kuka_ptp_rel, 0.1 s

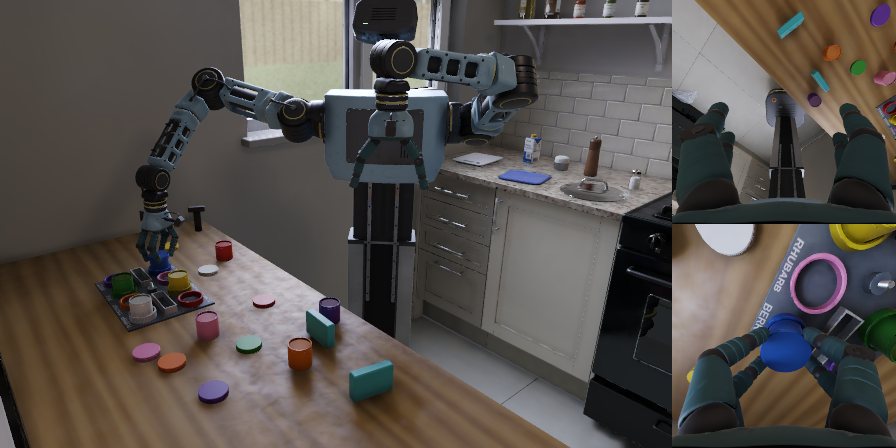R joints 43 117 -93 100 104 -43 -6, 184 -616 60, 0 -4 -100, 96 -28 1, 31, tips 19 -21 129, 19 26 130, -19 30 131, -19 -27 131. L joints 118 12 -96 72 -64 98 -30, 483 23 379, 0 0 -100, 0 -100 0, 112, tips 19 66 131, 19 -66 131, -19 -66 131, -19 66 131. Torso joints 812. Base. Camera 1446 32 648, -93 -11 -35, -11 99 0

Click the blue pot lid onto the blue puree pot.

R: PTP_REL {A1 -0.06, A2 0.43, A3 0.21, A4 0.49, A5 -0.11, A6 -0.10, A7 0.17}
R: GRIP(32.9)
R: SET_thumb({thumb_x -1.0, thumb_y -2.1, thumb_z 0.0})
R: SET_index({index_x 0.0, index_y 1.3, index_z 0.1})
R: SET_middle({middle_x 0.0, middle_y 2.3, middle_z -1.0})
R: SET_ring({ring_x 0.0, ring_y -2.1, ring_z -1.0})
L: PTP_REL {A1 0.03, A2 0.29, A3 0.02, A4 0.34, A5 0.01, A6 -0.06, A7 0.06}
